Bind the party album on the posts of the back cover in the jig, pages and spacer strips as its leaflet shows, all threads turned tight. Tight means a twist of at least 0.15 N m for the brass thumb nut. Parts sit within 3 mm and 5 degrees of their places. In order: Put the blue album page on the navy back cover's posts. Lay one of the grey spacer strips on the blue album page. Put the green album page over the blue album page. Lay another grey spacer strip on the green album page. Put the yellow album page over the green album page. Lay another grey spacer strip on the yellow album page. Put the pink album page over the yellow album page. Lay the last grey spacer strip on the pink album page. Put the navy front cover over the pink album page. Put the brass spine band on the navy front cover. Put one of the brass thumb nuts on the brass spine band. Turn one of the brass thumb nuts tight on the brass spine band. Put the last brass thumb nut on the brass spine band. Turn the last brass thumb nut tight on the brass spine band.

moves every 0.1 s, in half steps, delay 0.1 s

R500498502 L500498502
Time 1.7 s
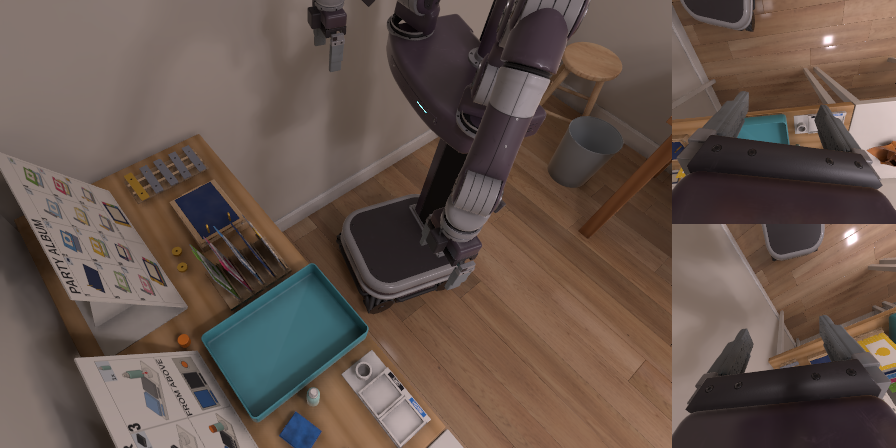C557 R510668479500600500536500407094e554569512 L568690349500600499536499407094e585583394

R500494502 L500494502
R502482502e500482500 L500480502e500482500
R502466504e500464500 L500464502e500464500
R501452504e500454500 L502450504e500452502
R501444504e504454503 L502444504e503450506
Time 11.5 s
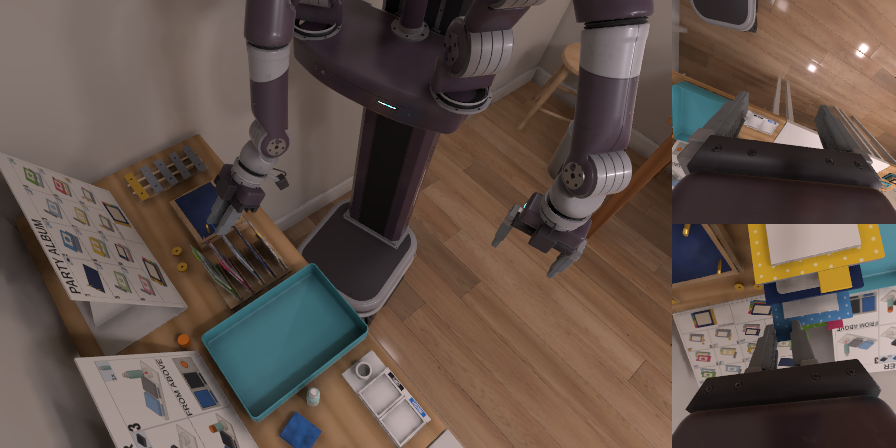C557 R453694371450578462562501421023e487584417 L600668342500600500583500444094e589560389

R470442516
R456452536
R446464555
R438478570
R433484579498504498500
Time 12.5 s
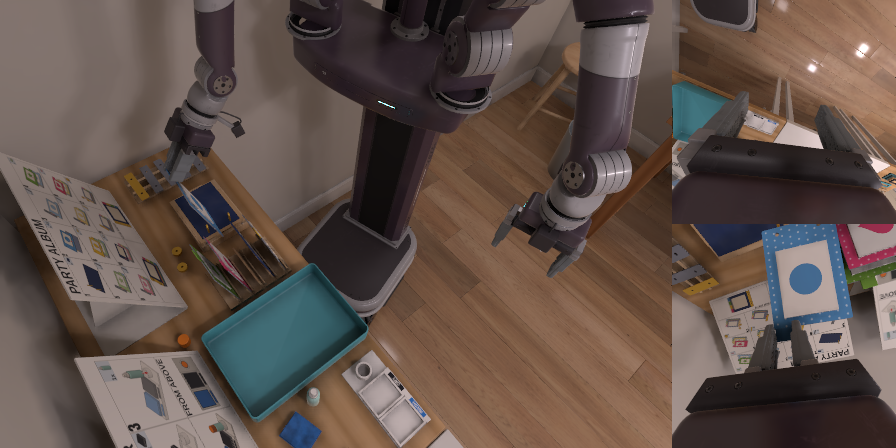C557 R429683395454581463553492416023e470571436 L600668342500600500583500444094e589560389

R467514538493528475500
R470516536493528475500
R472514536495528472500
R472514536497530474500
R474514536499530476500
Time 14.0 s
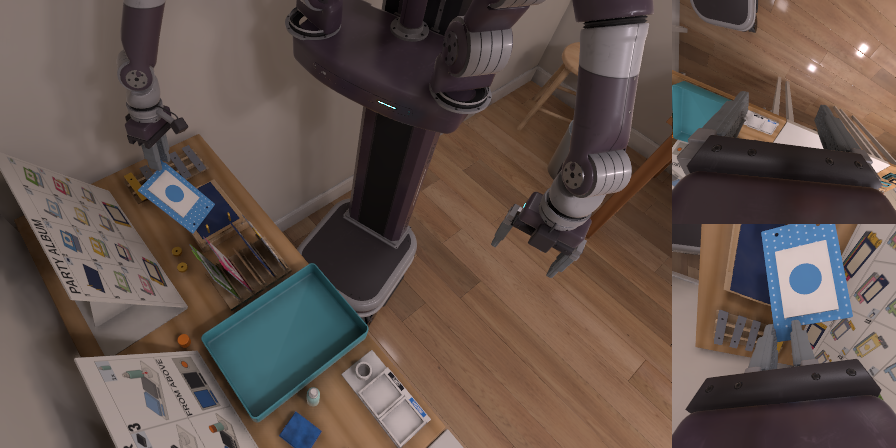C557 R415699415497599484466485407023e448583445 L600668342500600499583500444094e589560389

R505534522493524473500
R507536521492524471500e454536516 Le500502500
R509534521490524471500
R513536521488526471500
R515536520487524473500
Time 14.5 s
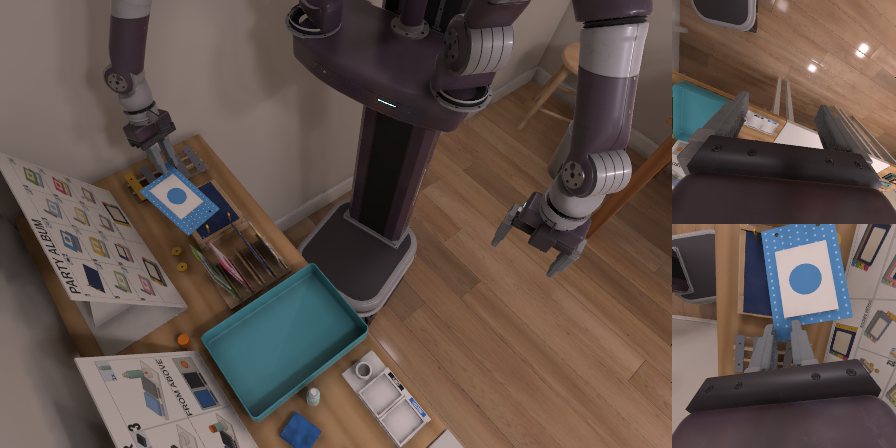C557 R417709421521594474441491420023e435595451 L599668342500600500583500444094e589560389

R518536518487524473500
R520536518487524473500
R522536515485524474500
R520532514487520477500
R515528510490516483500
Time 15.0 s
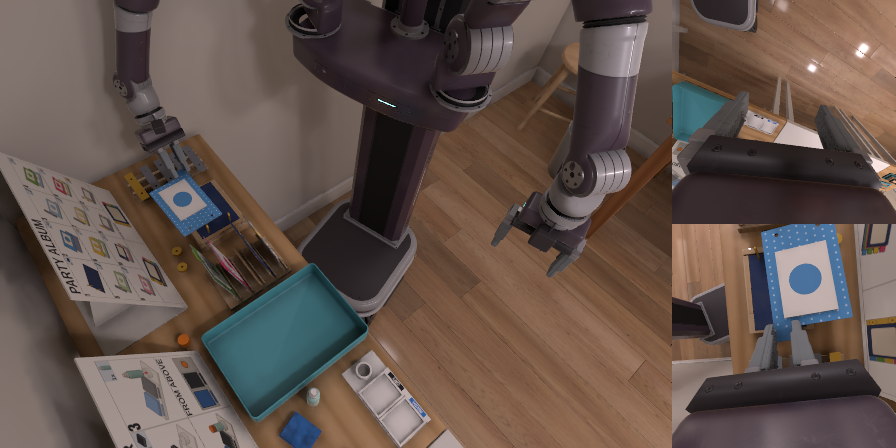C557 R421719425535584457425498434023e429608459 L600668342500600499583500444094e589560389

R511520507493510489500
R509514505495506495500
R504508503
R502504502
R500500500500500500500
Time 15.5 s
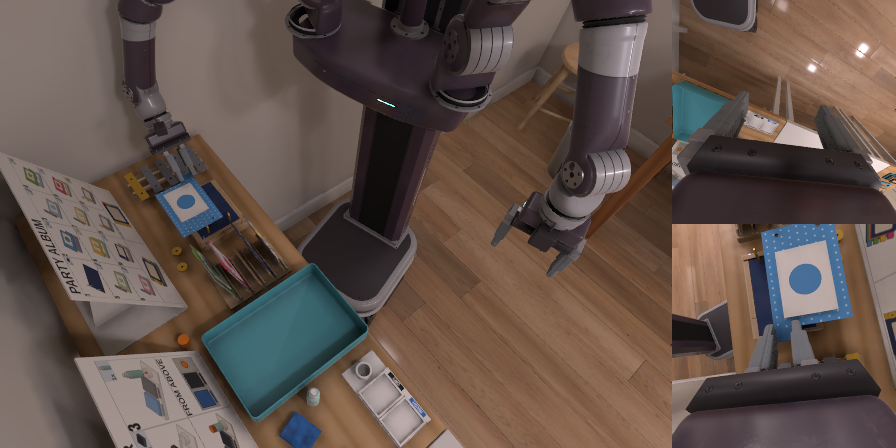C557 R423723425537580453421500439023e427613461 L600668342500600499583500444094e589560389

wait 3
R502498502
hold
R504498501
hold
hold
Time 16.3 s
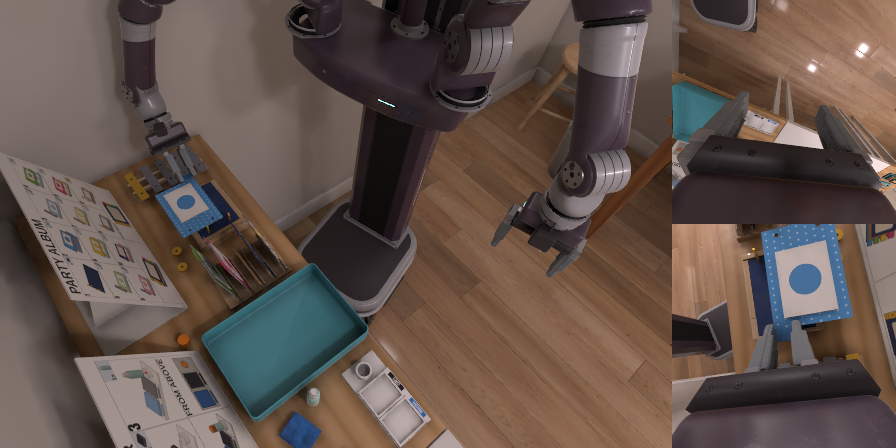C557 R423723425537580453421500439023e427613461 L600668342500600499583499444094e589560389

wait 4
R507500505
R513502510
R523504519500498498500
R529504525
R529506525
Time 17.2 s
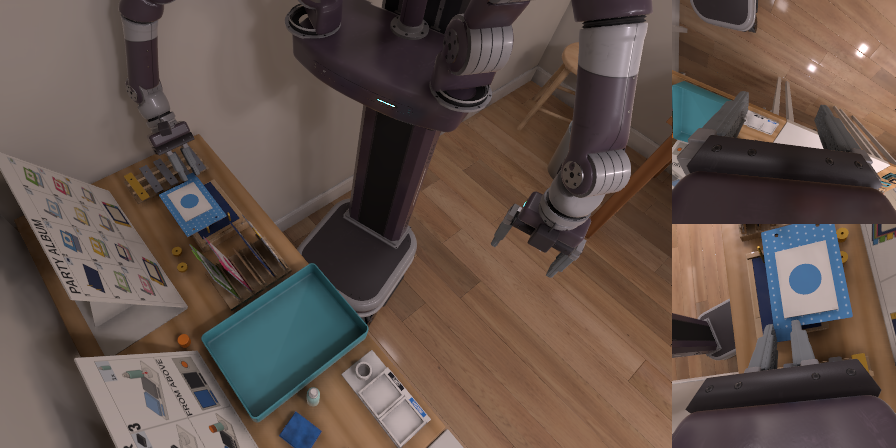C557 R426724427537580453421500438023e427613461 L600668342500600499583499444094e589560389

R525504521
R518502514500498498500
R507500507
hold
R500502502
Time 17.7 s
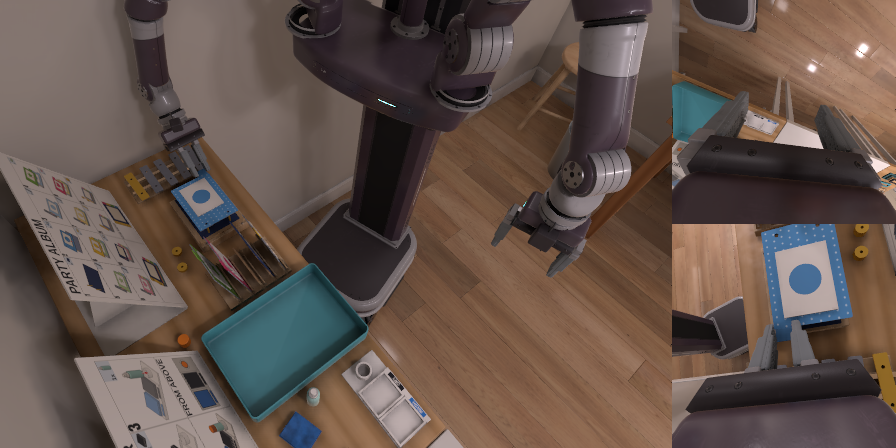C557 R431725431539579453422501437023e427613464 L600668342500600499583500444094e589560389

hold
R502504502
R502506500
R500508500
R498508502
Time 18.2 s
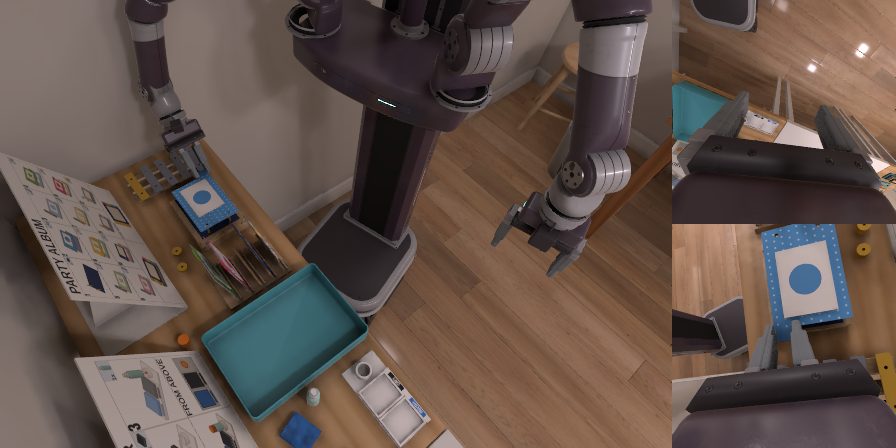C557 R431726431539579453422501437023e427614464 L600668342500600499583499444094e589560389

R498510502
R500506502
R504504501
R506502501
R508502501
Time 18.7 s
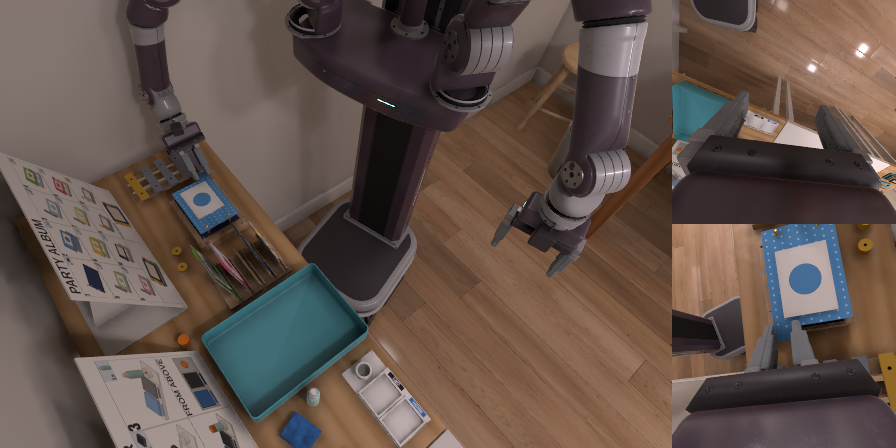C557 R431728431539579453422501437023e427617464 L600668342500600499583499444094e589560389

R504500503
R501500506
R498500500
R499500496
R499502496
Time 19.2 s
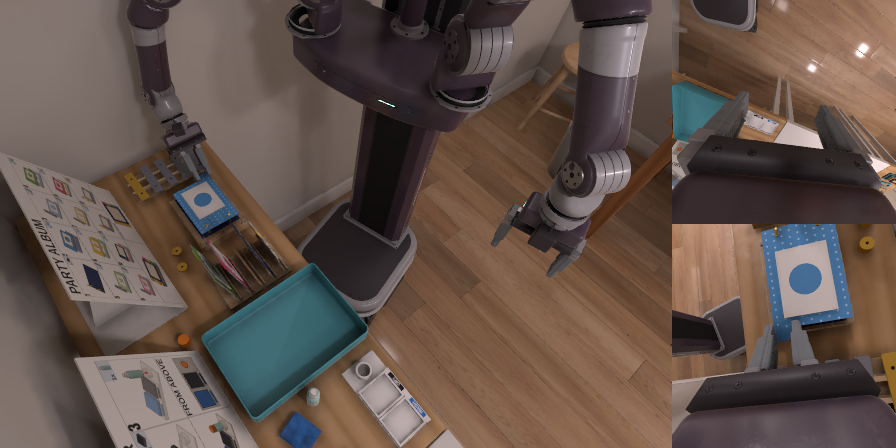C557 R431729431539579453422501438023e427617464 L600668342500600499583500444094e589560389

R500502502
R502502504
hold
hold
hold
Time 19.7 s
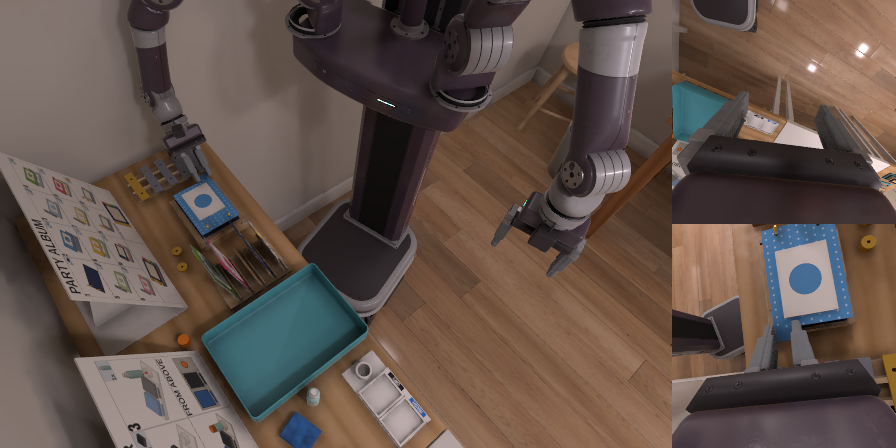C557 R431730431539579453422501437023e427618463 L600668342500600499583499444094e589560389

R500502502
R500506502
R500512502500500502500
R500514502
R500514502
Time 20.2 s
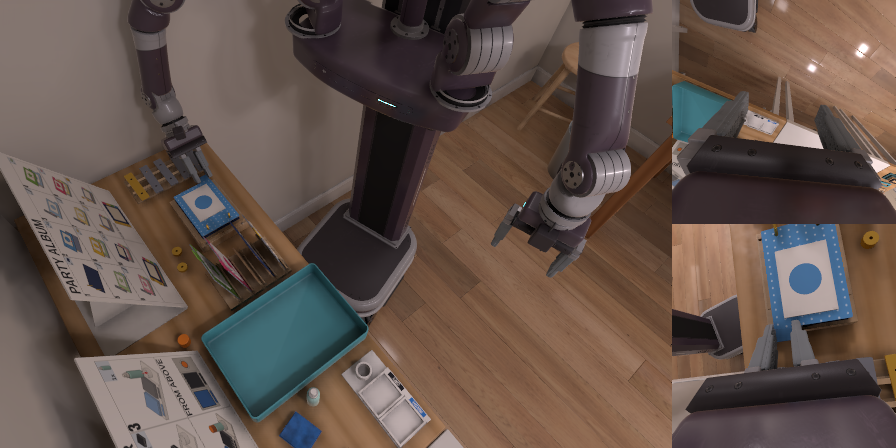C557 R431732431538580453422501437023e427619463 L600668342500600499583499444094e589560389

R500510500
R500504500
hold
hold
R502500502500500500510
R502500502500500500509
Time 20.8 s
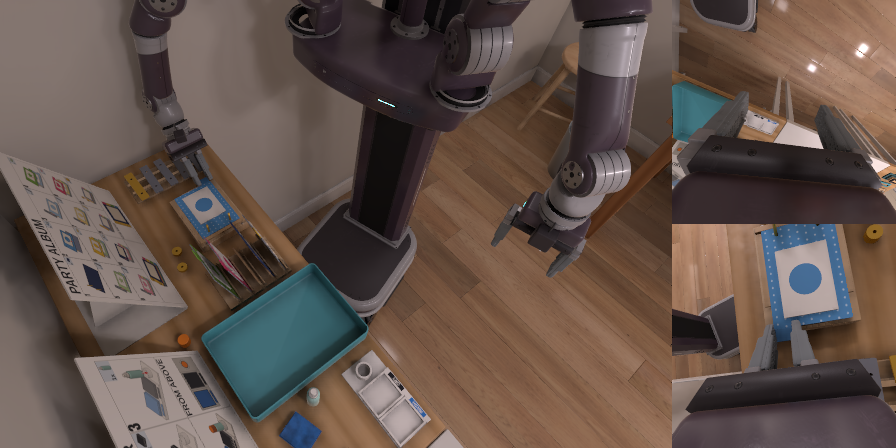C557 R431734431538580453422501437023e427622463 L600668342500600499583499444094e589560389

hold
hold
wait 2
R499492504
R495486507
R492482513506498503500
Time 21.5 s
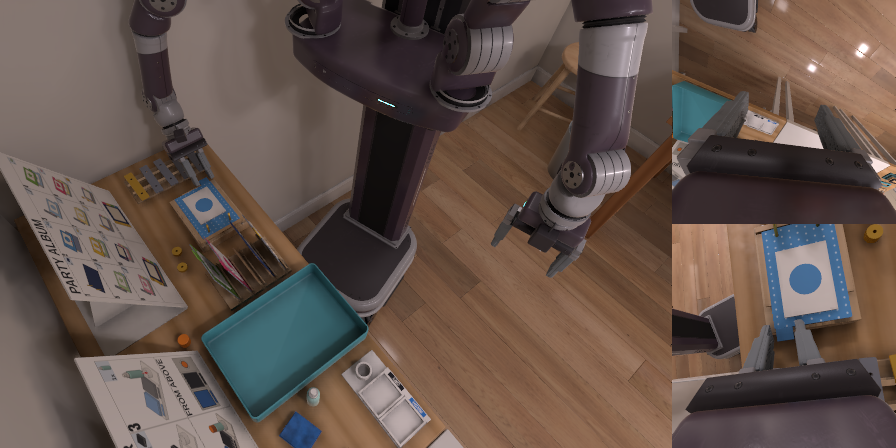C557 R430733432538580453422501437032e427621464 L600668342500600499583499444094e589560389

R490484519513498504500
R491488525519496508500
R488494532526494511500
R486498536532492514500
R487502538534492516500
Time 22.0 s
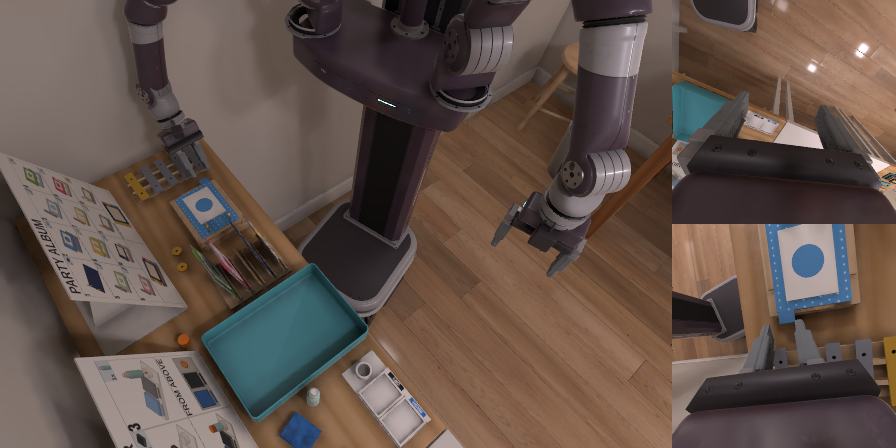C557 R427731438534588468424506435032e427615463 L600668342500600499583499444094e589560389

R483502540533494520500
R481502543531496524500
R479502545530500528500
R479502545528502531500
R479502539518504528500
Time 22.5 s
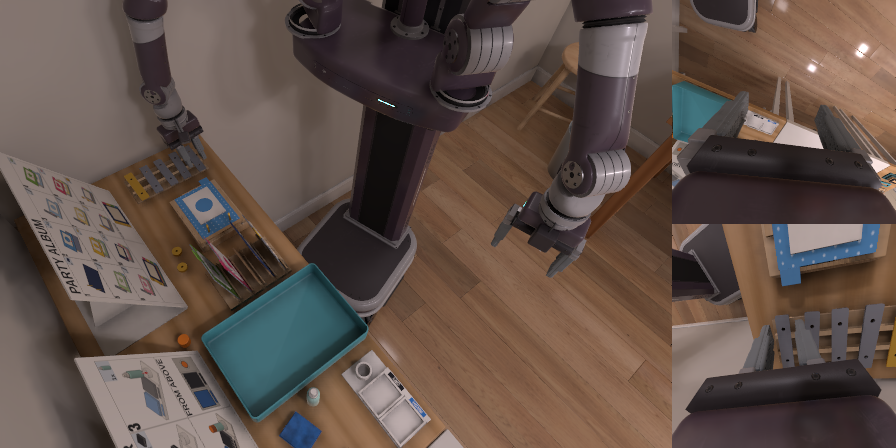C557 R422732449516599494424509436032e429608458 L600668342500600499583499444094e589560389

R482504533507506523500
R489508526502506516500
R494508517501504510500
R499506510501502506500
R501504506
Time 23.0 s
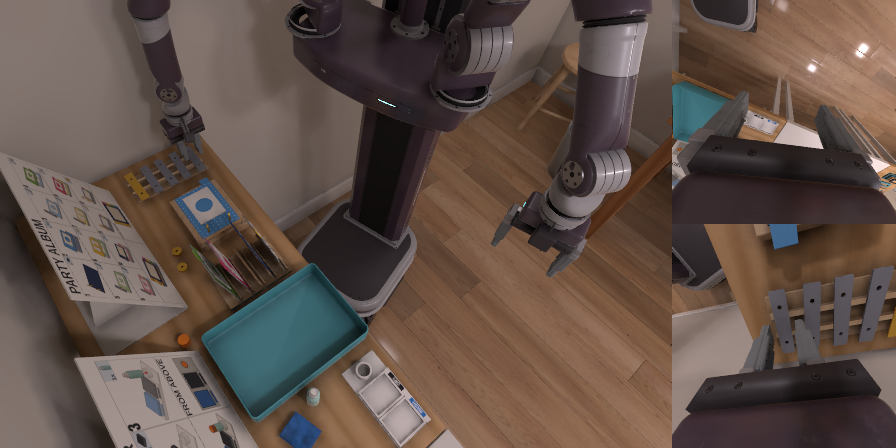C557 R418733455500600500421500439032e429608458 L600668342500600499583499444094e589560389

hold
R502500502
R502500502
hold
hold
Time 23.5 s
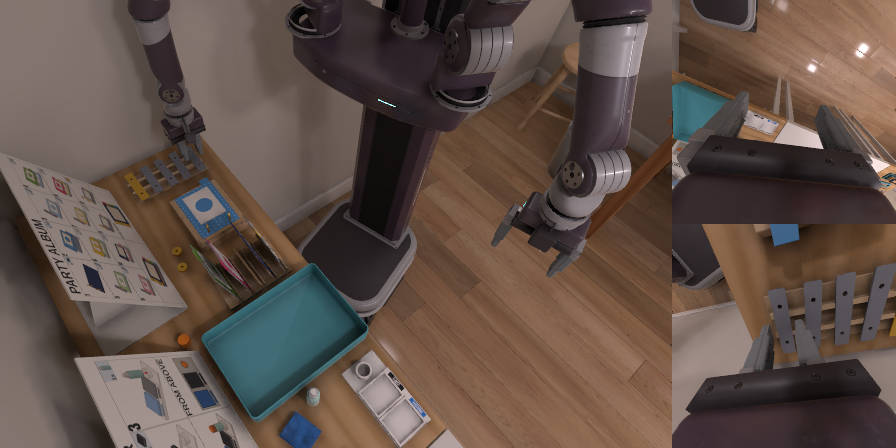C557 R419734455500600500421500439032e429608458 L600668342500600499583500444094e589560389

hold
R502504502
R502510502
R502516502500502500500
R500518502
R502516502
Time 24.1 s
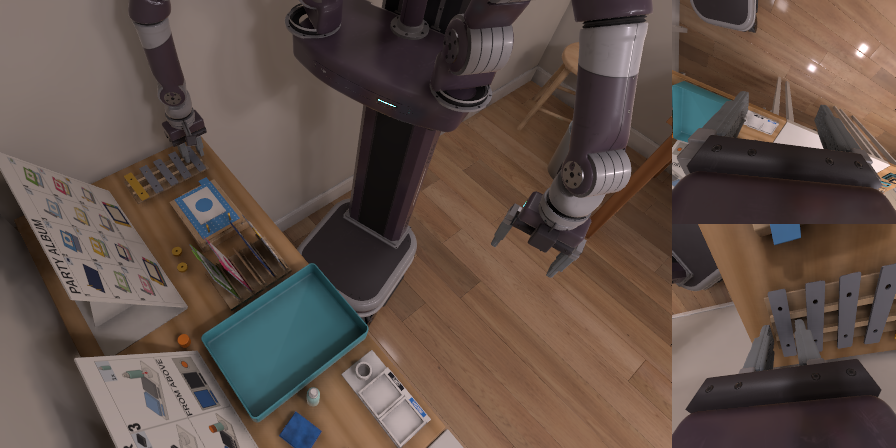C557 R419737455500600500420500440032e428610458 L600668342500600499583500444094e589560389

R500510502500500500500
hold
R500502502
hold
hold
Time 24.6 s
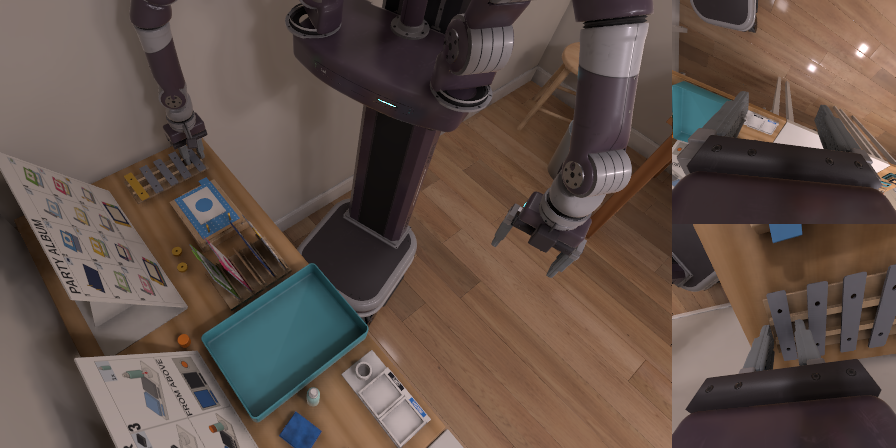C557 R419738455500600500420500440031e428612458 L600668342500600499583500444094e589560389

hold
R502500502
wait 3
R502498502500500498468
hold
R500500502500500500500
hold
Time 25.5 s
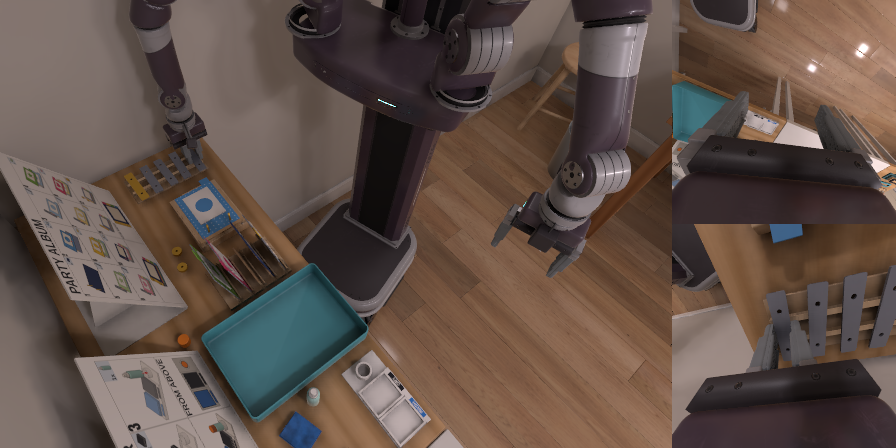C557 R419738455501600500420501440021e428612458 L600668342500600499583500444094e589560389

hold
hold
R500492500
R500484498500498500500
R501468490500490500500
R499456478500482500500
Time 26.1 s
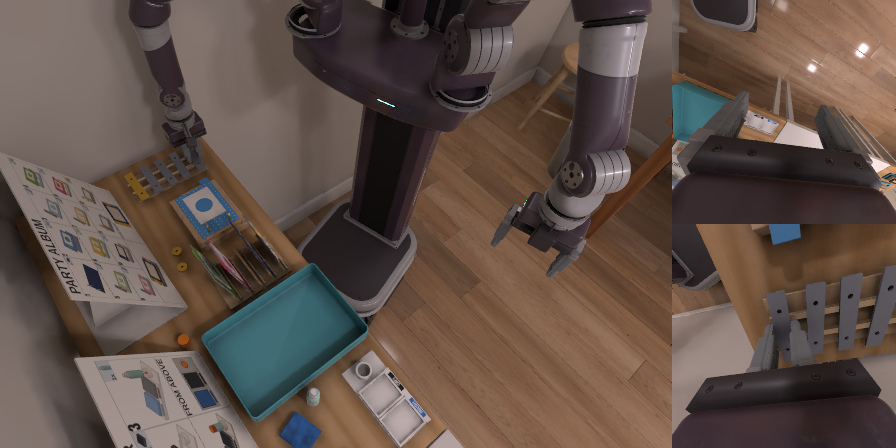C557 R419737455501600500421501439021e428611458 L599668342500600499583499444094e589560389

R499448464500474500500
R500448456500468500500
R508456449500464498500
R514470448500462498500
R522484449500462500500
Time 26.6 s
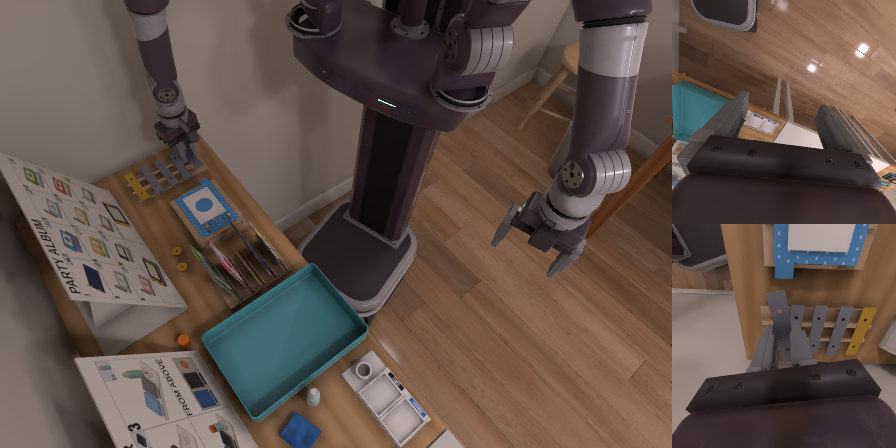C557 R419725444501600500440501420021e433600452 L600668342500600499583499444094e589560389

R526492448500462500500
R532496448500462500500
R532498450498460498500
R532498452498460498500
R533500456498462500500
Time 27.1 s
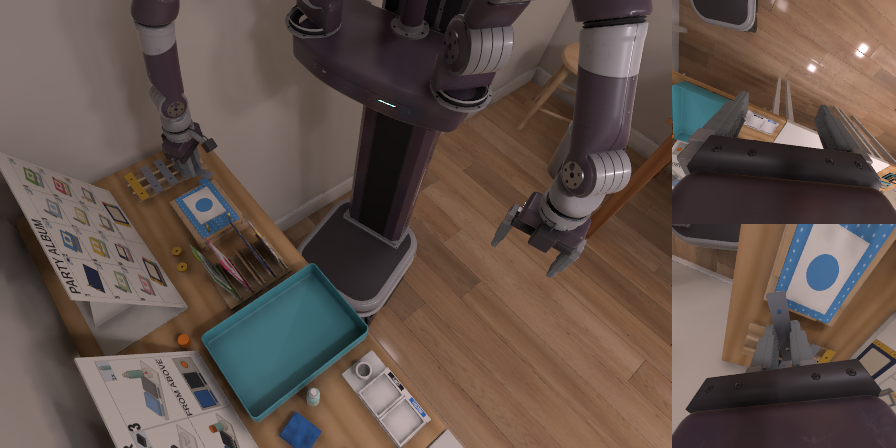C557 R426723430501600501471501404021e440599441 L600668342500600499583499444094e589560389

R533500456500462500500
R533498458500460500500
R533498458500460500500
R531498458498462500500
R531500458498462498500
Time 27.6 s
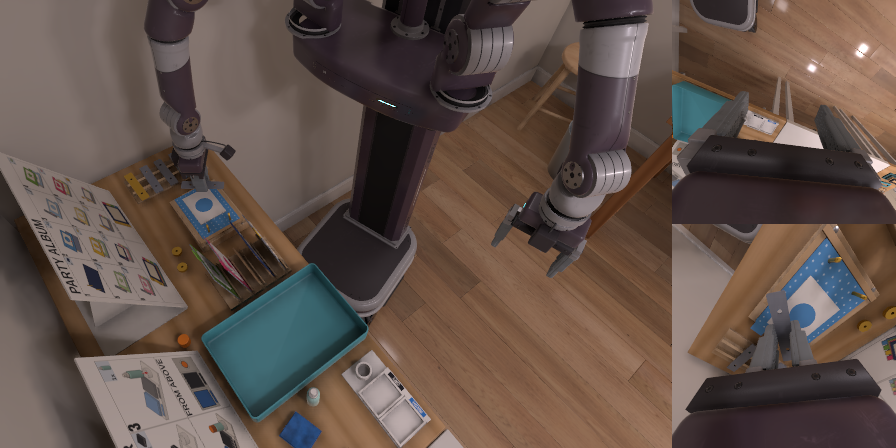C557 R435723417500600501510501400021e448599430 L600668342500600499583499444094e589560389

R529500456500462498500
R526498454500460500500
R524498453498460500500
R524498455498462500500
R523500455500464500500
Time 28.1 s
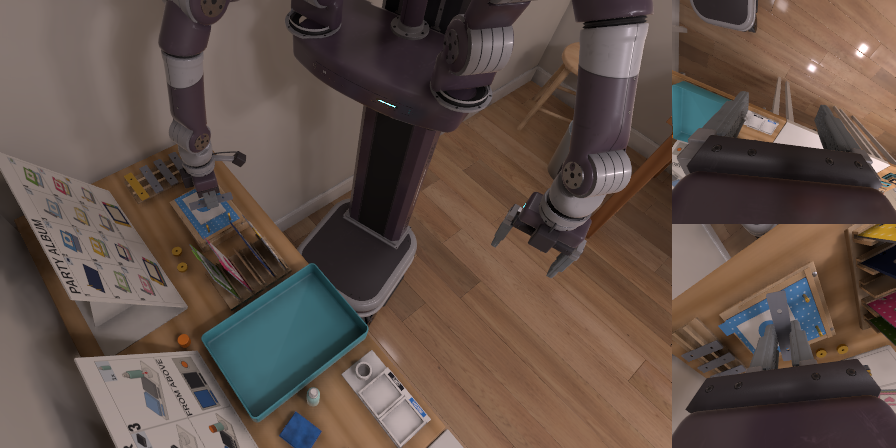C557 R441723406500600501541501409021e454600424 L600668342500600499583500444094e589560389

R519502461500468500500
R514502468500474498500
R510502481498482498500
R505502489498490500500
hold
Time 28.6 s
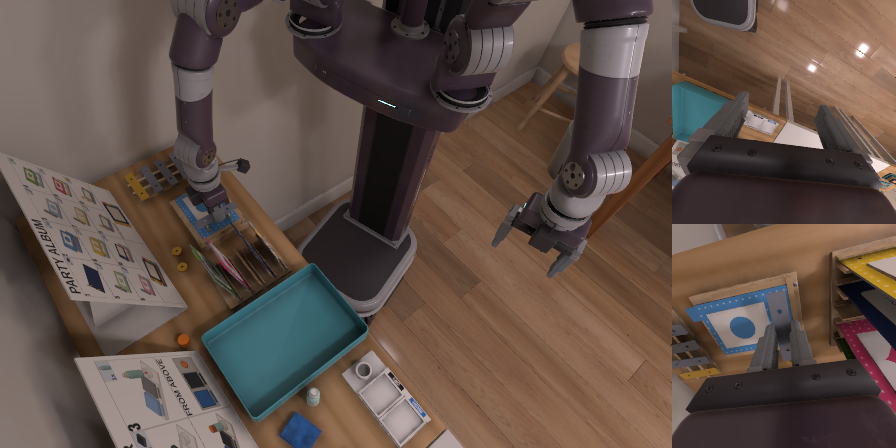C557 R445724398500600501561500421021e460602419 L600668342500600499583500444094e589560389

R502500500500498500500
hold
hold
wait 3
R497498504
hold
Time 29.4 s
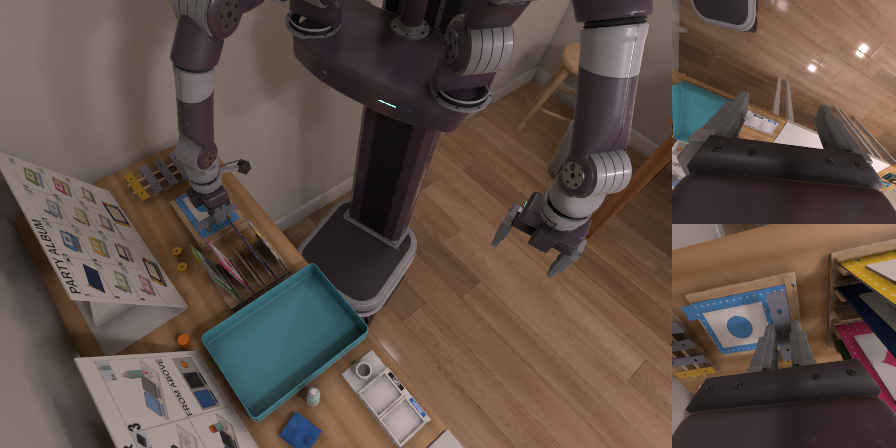C557 R445724397500600501562500422021e460603419 L600668342500600499583500444094e589560389

hold
hold
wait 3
R500502502
R502506502
R502506502
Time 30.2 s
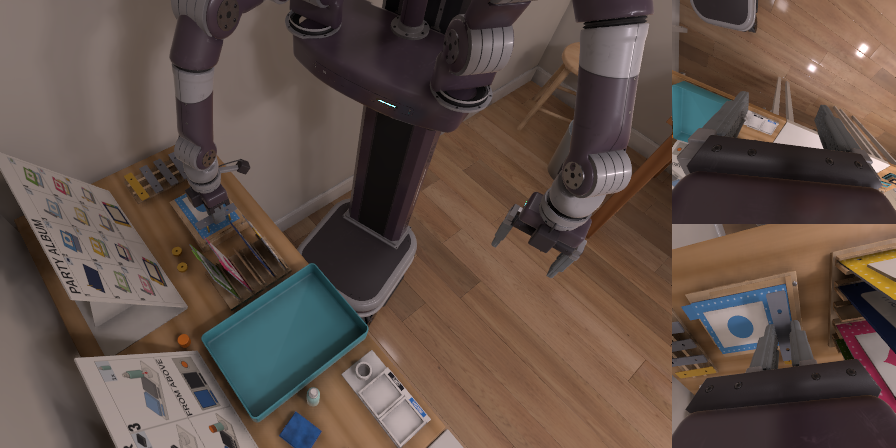C557 R445725397500600501562500422021e460603419 L600668342500600499583500444094e589560389

R500504502
hold
R500500502
R500500502
R500504502
R500506502
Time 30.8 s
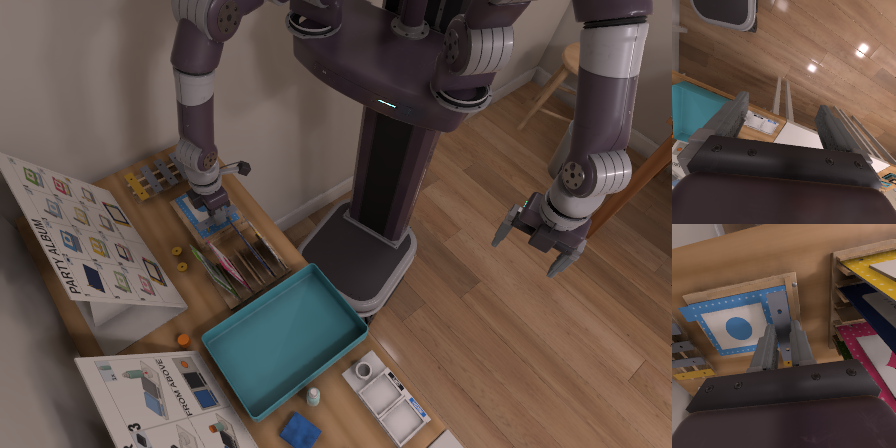C557 R445726397500600501562500422021e460604418 L600668342500600499583500444094e589560389

R498508502
R496508502
R496508502
R500506502
R502504502
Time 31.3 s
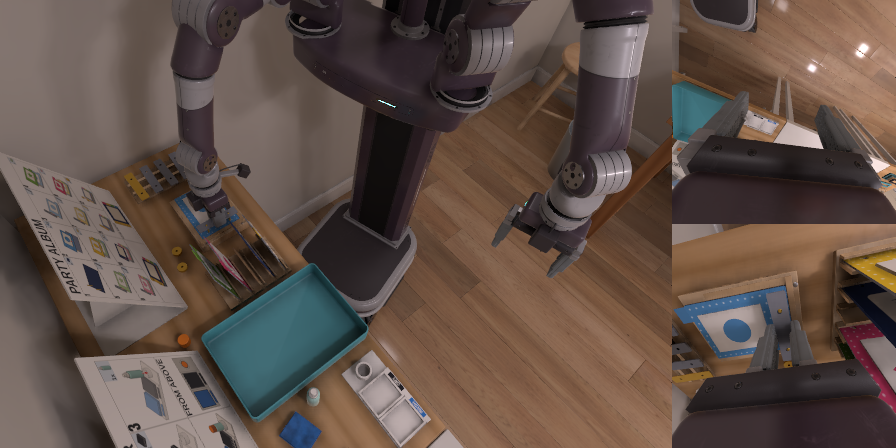C557 R445728397500600501562500422021e459606418 L600668342500600499583500444094e589560389

R504502501
R506500503
R503498506
R499498506
R498500502
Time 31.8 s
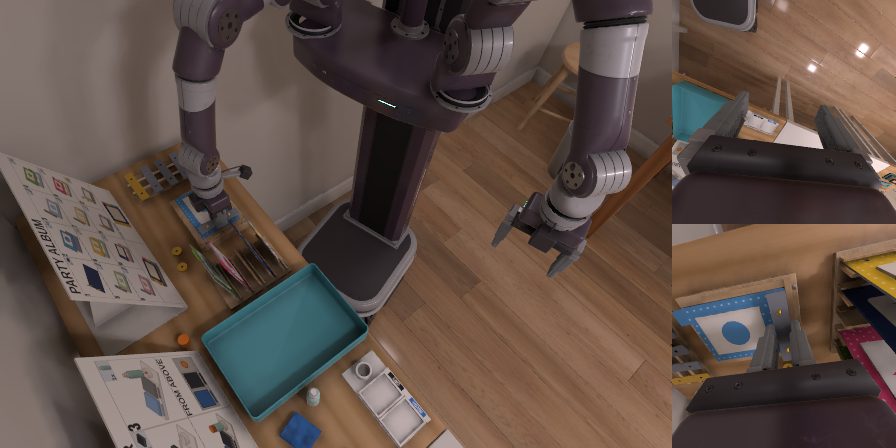C557 R446729397500600500562500422021e459607418 L600668342500600499583500444094e589560389

R498500498
R498500498
R498502502
R501502504
hold
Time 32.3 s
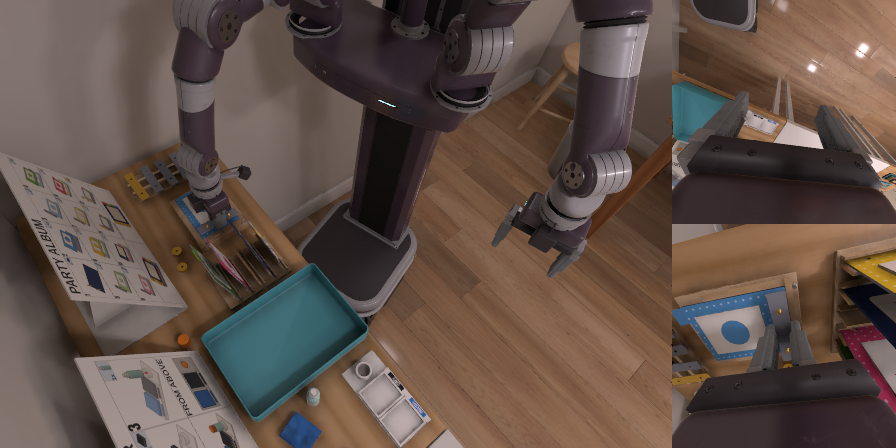C557 R445730397500600501562500422021e459608418 L600668342500600499583500444094e589560389

hold
hold
R500502502
R498508502
R499512504
R499516504
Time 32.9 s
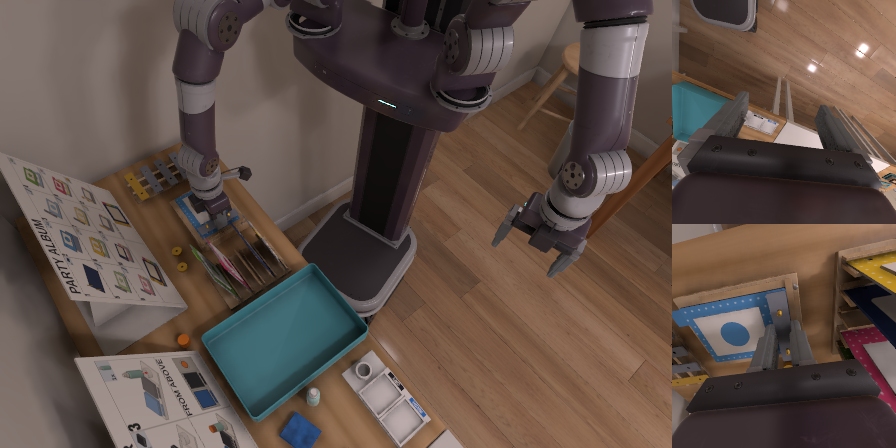C557 R445730397500600501562500422021e459608418 L600668342500600499583500444094e589560389

R500514502
R500510500
hold
R500502502
hold
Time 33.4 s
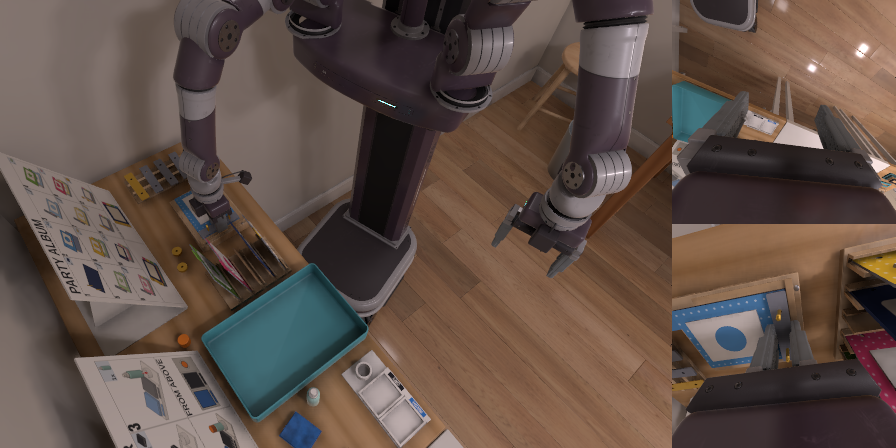C557 R445734397500600501562500422021e459612417 L600668342500600499583500444094e589560389

hold
hold
R500498502500500500511
hold
hold
hold
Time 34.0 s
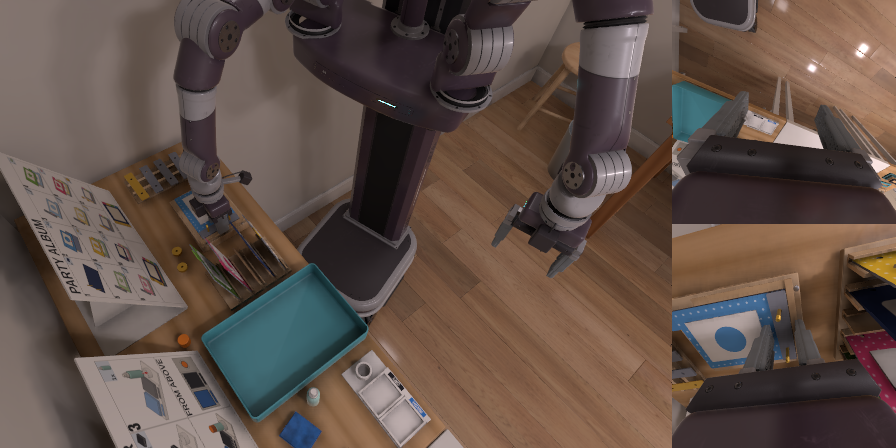C557 R445734397500600501562501422032e459612417 L600668342500600499583500444094e589560389

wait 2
R498490502500500500503
R500480502498500500508
R500460500496502502500
R499442496493504505500
R500422488485506508500
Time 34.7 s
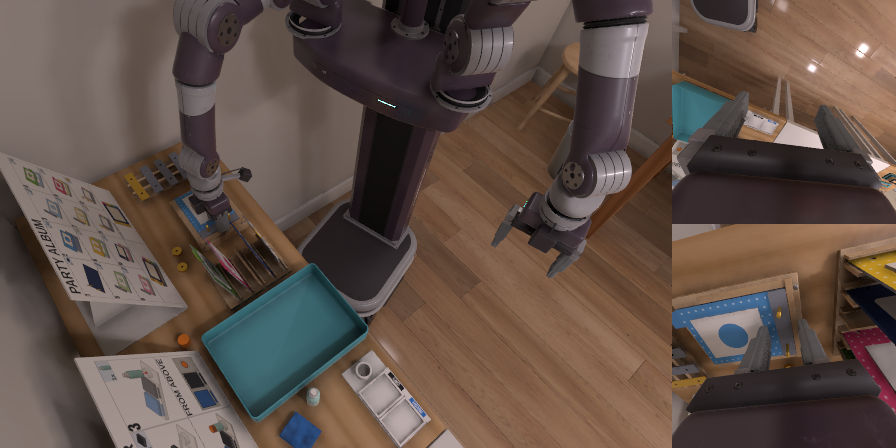C557 R445730397499600500562500421040e459608418 L600668342500600500583500444094e589560389

R500410482479508511500
R501402474473508513500
R502404466470508516503
R504412455470506516500
R507426445470502518500
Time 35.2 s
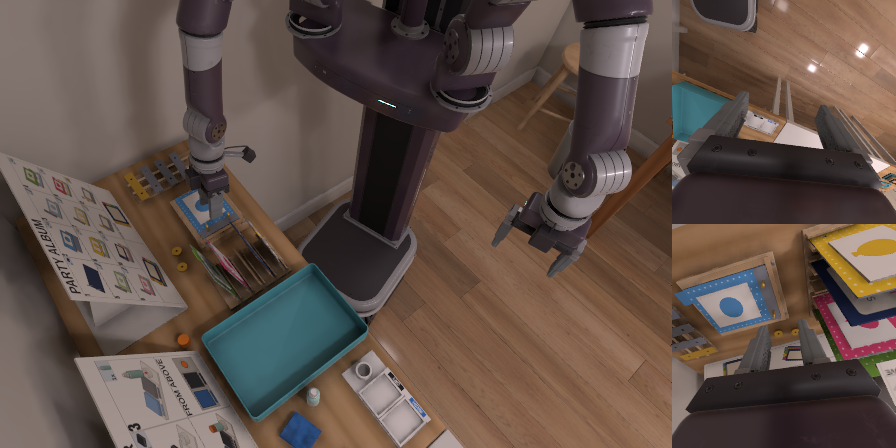C557 R445707391488597480557491418042e465587423 L600668342500600500583500444094e589560389

R510448432474498521500
R511466426481496525500
R510482422488496532500
R508492422493500537500
R508498434498502534500
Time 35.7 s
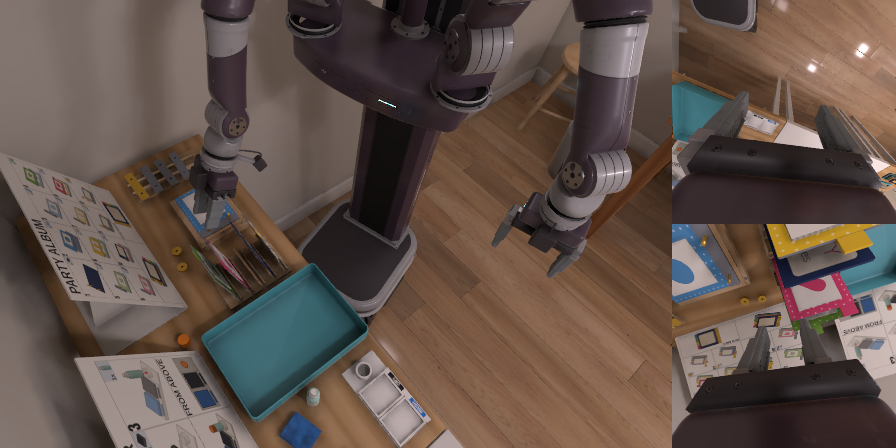C557 R448695373469587462561487421043e476581420 L600668342500600499583499444094e589560389

R507500445500502528500
R505502461500500518500
R501506476499500510500
R498504488499500506500
R498504496
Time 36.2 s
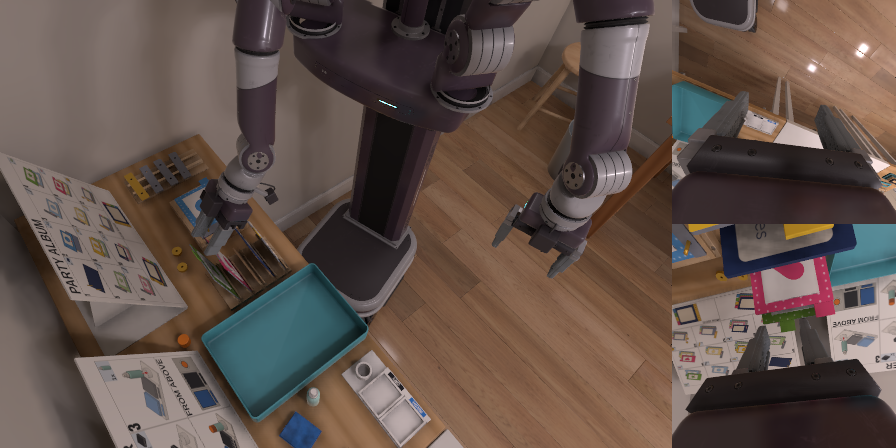C557 R449696360451578462561500421043e485589412 L600668342500600499583500444094e589560389

R498500498
hold
hold
hold
hold
R496502501500500498497
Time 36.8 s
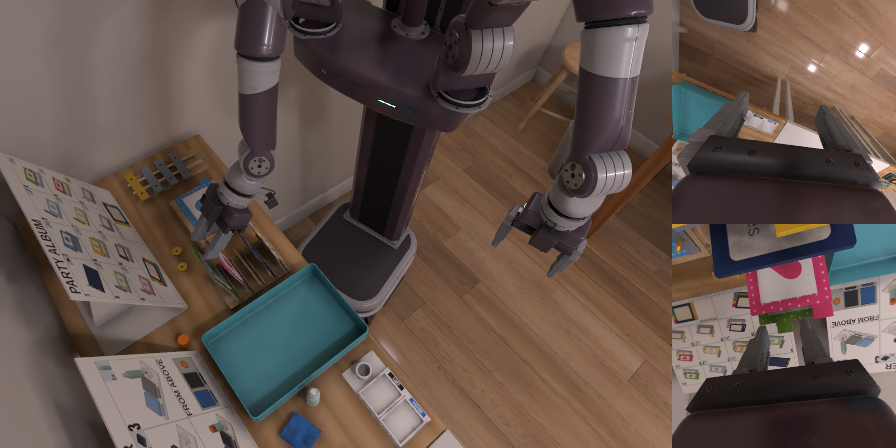C557 R449696359450578462561501421043e485590412 L600668342500600500583500444094e589560389

R494506499500500498495
R492512497
R491514495
R491512495
R492512497
